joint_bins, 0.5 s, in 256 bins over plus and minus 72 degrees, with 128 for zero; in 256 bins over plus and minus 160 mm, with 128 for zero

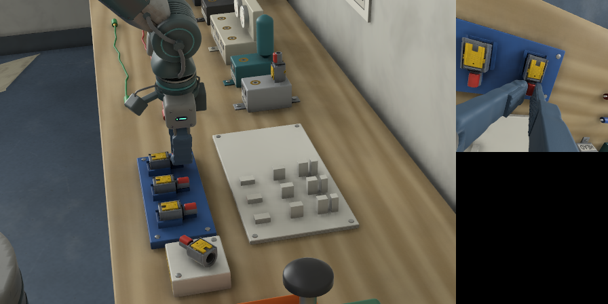R joints -25 16 120 17 42 5, 417 234 38, -4 19 -98, -14 97 20, 9. Torso joints 19. Base. Camera 525 -846 681, -2 86 -51, 100 0 -5

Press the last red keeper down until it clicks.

128 128 128 128 129 128 69 128 128 128 128
